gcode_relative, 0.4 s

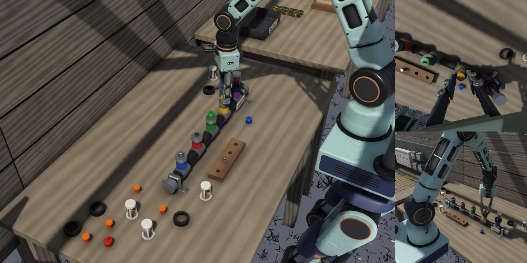R 483 -13 118, 1 0 -100, 71 -71 0, 33. Base. Camera -97 1059 1004, 41 -64 -65, -85 -53 -1

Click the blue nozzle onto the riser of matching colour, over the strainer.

G91 G1 X-8.8 Y-4.7 Z31.7 A-0.2 B0.4 C0.0 S33.4
